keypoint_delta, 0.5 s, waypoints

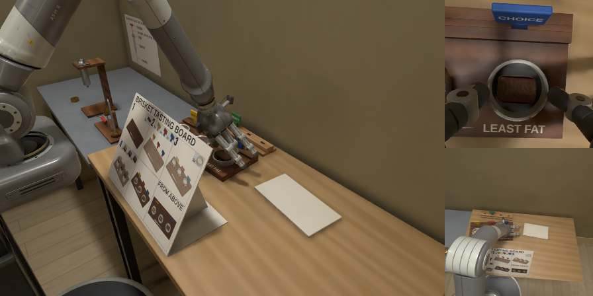R -5 573 890, 26 95 20, 68 -3 -74, 62, tips 0 -44 176, 30 120 161, 0 42 179, -30 123 158. Base. Camera 651, -1 54 84, 100 1 0

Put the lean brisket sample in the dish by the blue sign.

R489458494491500512515497486t500491500i500505496m500509500r500502499 B500500500
